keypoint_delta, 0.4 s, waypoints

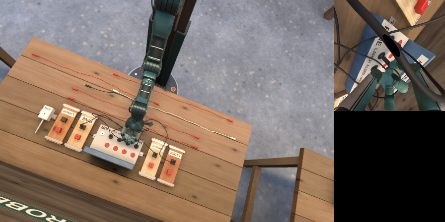R -32 1101 141, -27 67 -69, -22 -75 -63, 16, tips 0 29 107, 8 5 150, -8 5 150. Base. Camera 1194, 15 95 27, 99 -16 0

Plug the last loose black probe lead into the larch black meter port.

R500509500497489491504512510t500500500i488494493m511494493
